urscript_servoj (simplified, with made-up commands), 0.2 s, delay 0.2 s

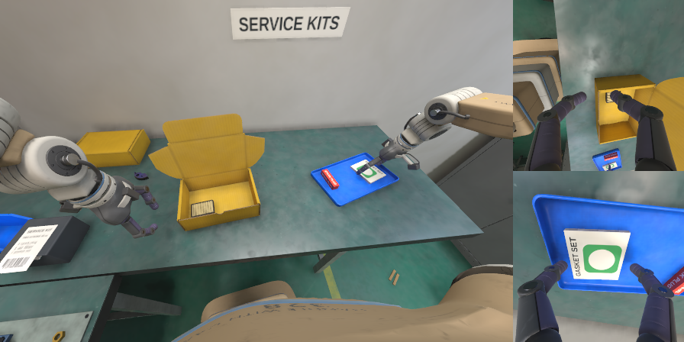R joints 100 65 -119 65 -57 15 -7, 441 -572 834, 25 6 -97, -21 98 1, 97, tips 0 -56 146, 0 57 147. L joints 125 31 -117 128 -59 6 6, 354 179 945, 17 -14 -98, 98 1 17, 36, tips 0 26 146, 0 -26 146. Torso joints 465. Base. Head -14 48. Camera 101 -21 1332, 65 -16 -75, -24 -97 0
right: servoj([1.7480, 1.1356, -2.0807, 1.1396, -0.9876, 0.2562, -0.1294])
right: rq_move(59)
right: set_thumb([0.000, -0.056, 0.146])
right: set_index([0.000, 0.057, 0.147])
left: servoj([2.1814, 0.5348, -2.0368, 2.2397, -1.0253, 0.1060, 0.1022])
left: rq_move(183)
left: set_thumb([0.000, 0.026, 0.146])
left: set_index([0.000, -0.026, 0.146])
set_torso([0.465])
set_base([0.000, 0.000, 0.0000])
set_head([-0.2446, 0.8393])

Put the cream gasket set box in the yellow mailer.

right: servoj([1.6922, 1.1281, -2.0757, 1.1260, -0.9350, 0.2565, -0.1229])
right: rq_move(48)
right: set_thumb([0.000, -0.059, 0.146])
right: set_index([0.000, 0.059, 0.146])
left: rq_move(182)
left: set_index([0.000, -0.027, 0.146])
set_base([0.000, 0.000, 0.0002])
set_head([-0.2426, 0.8393])
